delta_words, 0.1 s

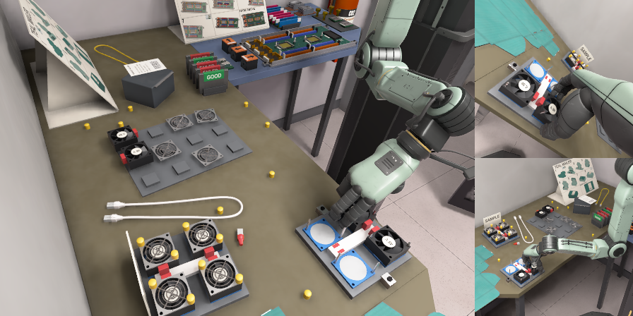R 288 548 432, -8 99 15, -86 1 -52, 75, tips 19 9 149, 31 103 150, 9 103 150, -13 49 79. Base. Camera 594, 4 69 73, 100 -5 0

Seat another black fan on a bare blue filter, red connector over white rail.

R left 3 up 21 away 1 open 1t500500500i500500500m500499500r500500500
